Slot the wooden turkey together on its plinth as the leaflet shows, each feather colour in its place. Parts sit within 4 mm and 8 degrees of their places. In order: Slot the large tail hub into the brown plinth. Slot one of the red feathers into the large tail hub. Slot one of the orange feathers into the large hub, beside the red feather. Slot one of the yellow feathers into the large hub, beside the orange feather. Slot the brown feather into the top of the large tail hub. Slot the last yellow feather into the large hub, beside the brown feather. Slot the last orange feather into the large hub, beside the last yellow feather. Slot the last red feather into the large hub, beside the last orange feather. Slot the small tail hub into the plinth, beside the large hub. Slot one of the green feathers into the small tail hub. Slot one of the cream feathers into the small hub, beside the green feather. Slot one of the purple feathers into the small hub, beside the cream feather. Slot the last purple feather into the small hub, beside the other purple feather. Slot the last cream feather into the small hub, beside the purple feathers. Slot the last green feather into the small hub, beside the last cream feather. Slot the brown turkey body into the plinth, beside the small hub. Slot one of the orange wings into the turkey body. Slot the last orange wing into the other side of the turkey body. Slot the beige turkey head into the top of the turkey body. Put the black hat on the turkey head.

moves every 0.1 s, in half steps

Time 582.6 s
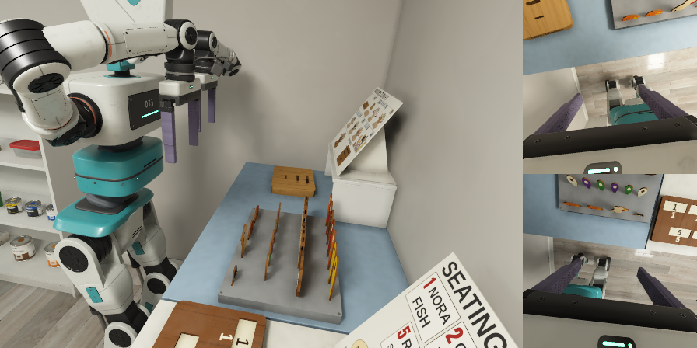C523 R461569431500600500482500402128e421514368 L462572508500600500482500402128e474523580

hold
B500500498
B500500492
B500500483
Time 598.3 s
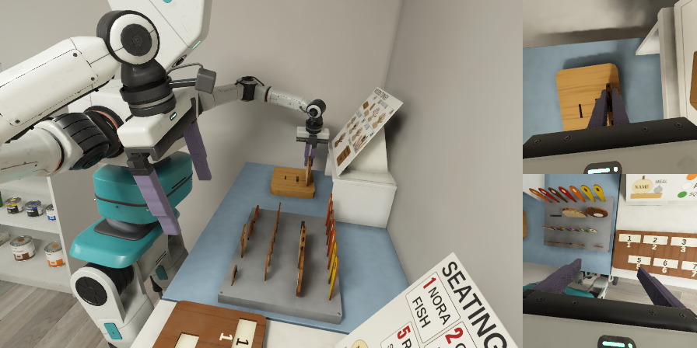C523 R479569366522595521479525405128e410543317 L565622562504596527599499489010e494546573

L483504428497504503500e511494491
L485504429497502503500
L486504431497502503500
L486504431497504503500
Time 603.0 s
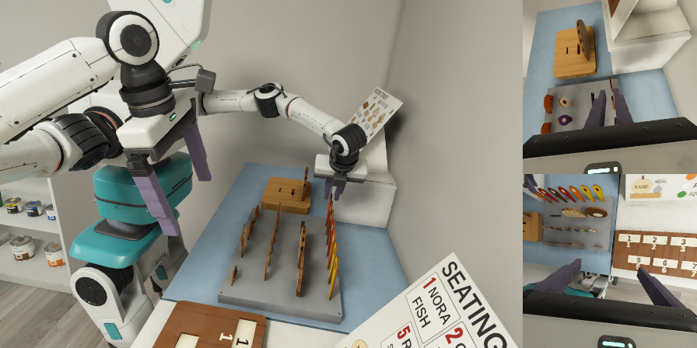C523 R479569366522595521479525405128e410543317 L565606454510582557599500483018e515542476

L504544492
L503538500
L501528502
L500520500
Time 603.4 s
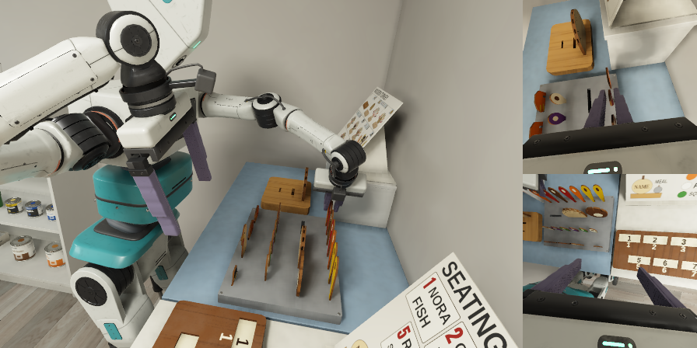C523 R479569366522595521479525405128e410544317 L566615453510581558599500483018e514548473

L502512499
hold
hold
hold
L500500500502500499482
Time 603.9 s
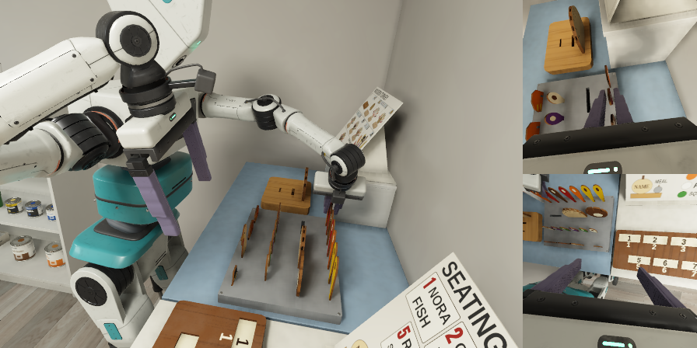C523 R479569366522595521479525406128e410544317 L566616453510581557598500483018e514549473

hold
hold
hold
hold
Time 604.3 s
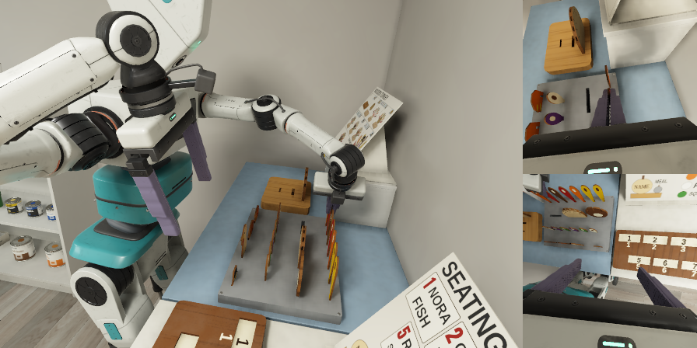C523 R479569366522595521479525406128e410544317 L566616453511581558598500483003e514549473

hold
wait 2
L500482500
L498464501
L498462507496500501500
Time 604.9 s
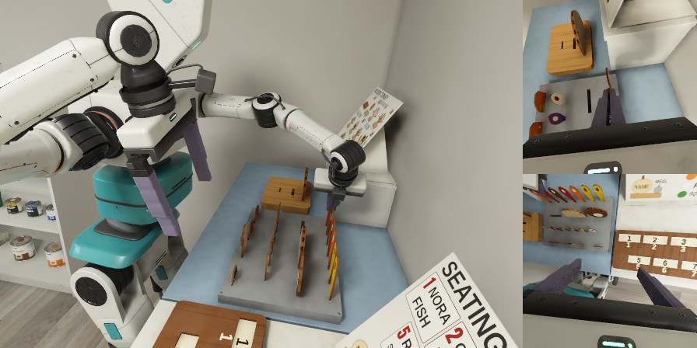C523 R479569366522595521479525406128e410544317 L566612453511581558598500483003e514546473

L496470517493500501500
L490474537487498503500
L484472558478498505500
L479468575470500507500
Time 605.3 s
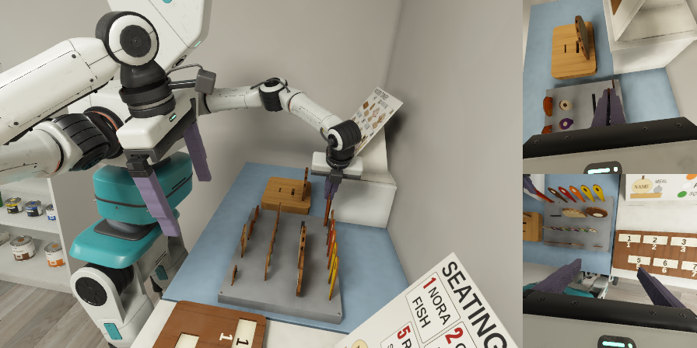C523 R479569366522595521479526406128e410544317 L564606461509586550598499483003e520536491

L476464586464500507500
L475464592462498508500
L478464592464498510500
L481464592464500510500
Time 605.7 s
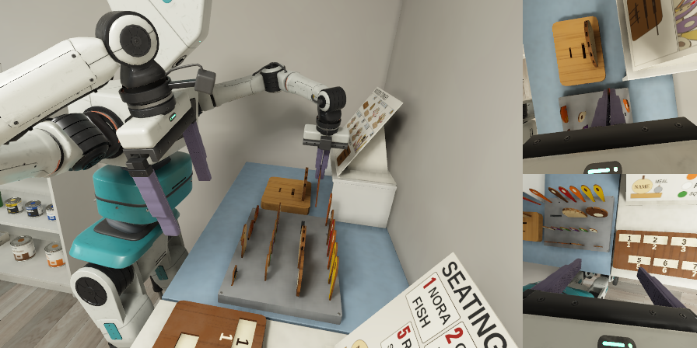C523 R479569366523595521479526406128e410544317 L559598480505597524598499483003e518529529

L486464593462500508500
L495464593464500507500
L498464593465500508500
L506468594465500508500
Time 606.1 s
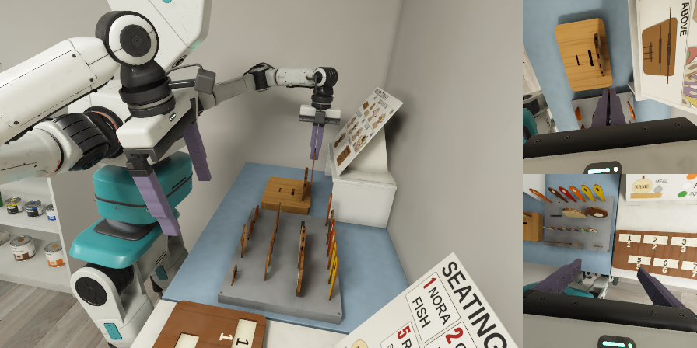C523 R479569366523595521479526406128e410544317 L557590500500600496598500482003e506534557

L512472595467500507500
L516482596470500505500
L518492600473500505500
L520506601478500505500
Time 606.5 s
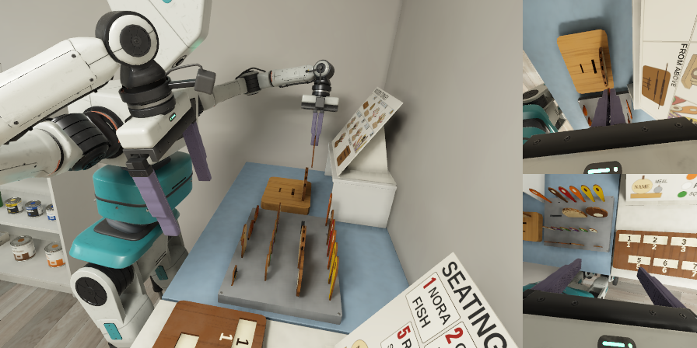C523 R479569366523595521479526406128e410544317 L561586522495596471598500482003e497540569

L518518600484500503500e486512514
L514532598490500501500e491510511
R500500500 L512540598493500501500
L507548596494500502500
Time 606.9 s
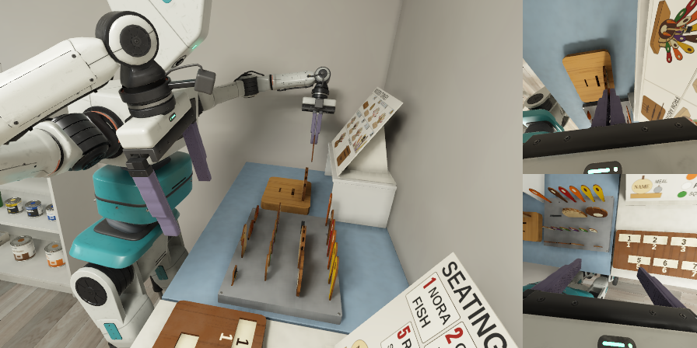C523 R479569366523595521479525406128e410544317 L564592544493592461598500482003e495543571

L506554591496500501500
L505554577496500501500
L502552561496500501500
L499546540494500500500
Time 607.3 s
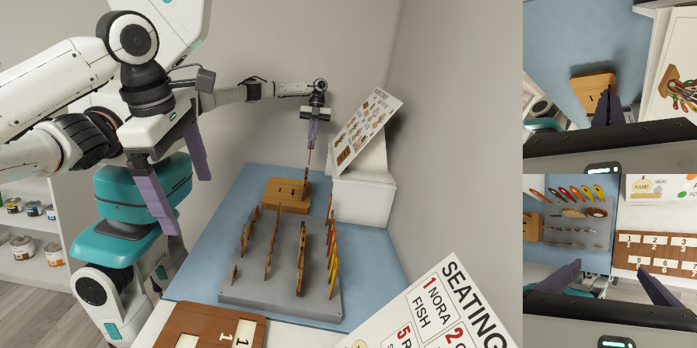C523 R479569366523595521479525406128e410544317 L565603561492589456598500482003e499547568

L497540518493500501500
L496528498493500501500
L496518483494500502500
L497510481
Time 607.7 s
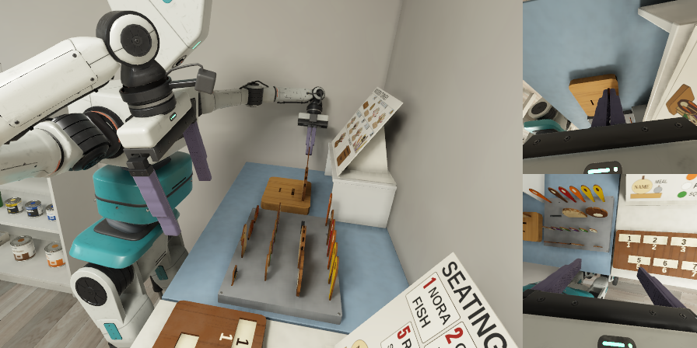C523 R479569366523595521479525406128e410544317 L564610561491587451598500482003e500551567

L498506488
L498502494499500498500
L499502496
hold
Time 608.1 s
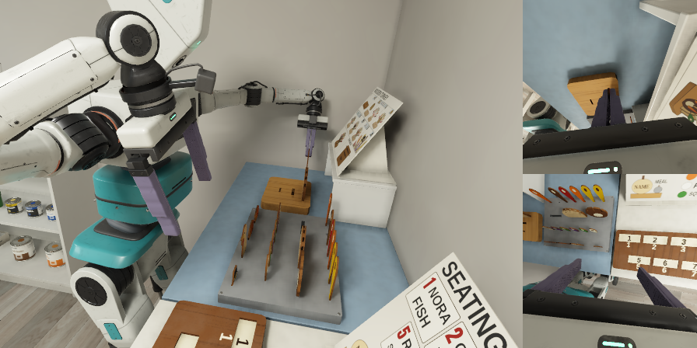C523 R479569366523595521479525406128e410543317 L564611560491587451598500482003e498551569

hold
hold
L499500498
L497502497
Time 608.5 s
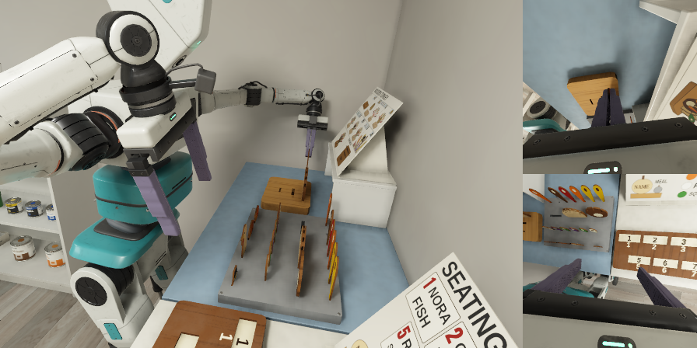C523 R479569366522595521479525406128e410543317 L564611559491587451598500482003e498551569

L498502494
L498502491
L498504488
L498504488
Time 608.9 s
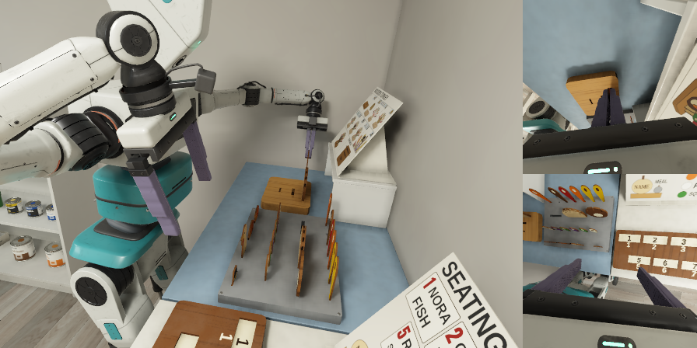C523 R479569366522595521479525406128e410543317 L563612557491587451598500482003e497552570

L499504490
L498504491
L497504490
L498504488
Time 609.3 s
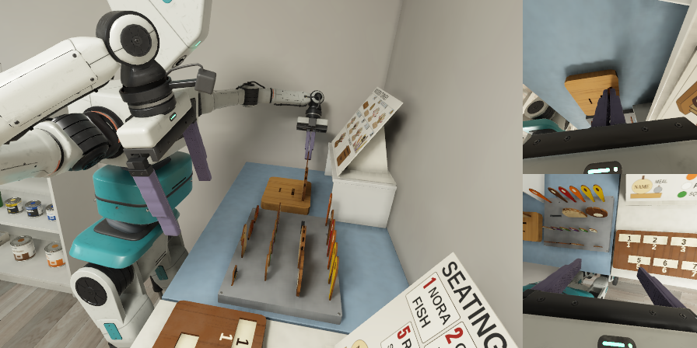C523 R479569366522595521479525406128e410543317 L563613555491587451598500482003e496552571

L498504488
L498506488
L498504488
L498504491
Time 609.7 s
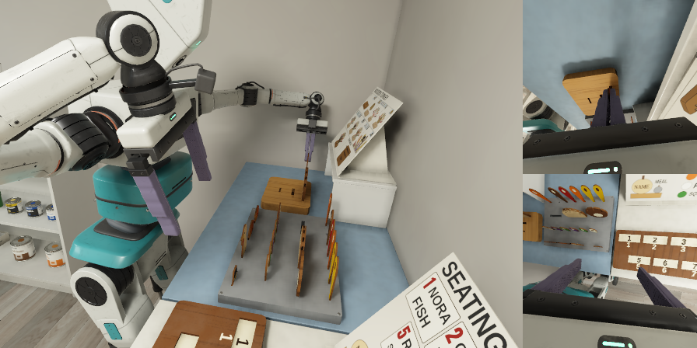C523 R479569366522595521479525406128e410543317 L562614553491587451598500482003e495552572

hold
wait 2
L500500497500500500515
hold
hold
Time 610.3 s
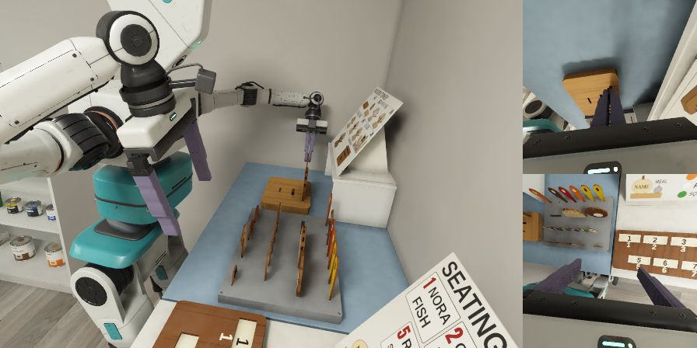C523 R479569366522595521479525406128e410544317 L562614553492587451598500482013e494552572

hold
L501496504
L503480513
L503466516
